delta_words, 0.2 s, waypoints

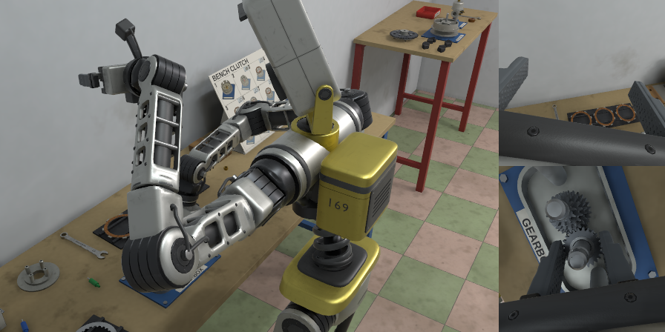R -199 884 1016, -24 94 -24, -71 0 70, 38. L -261 385 931, -58 29 76, 81 11 57, 110. Base. Camera 956, 0 54 84, 100 1 0

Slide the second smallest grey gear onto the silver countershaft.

R right 1 down 2 open 15 L right 0 B500500500
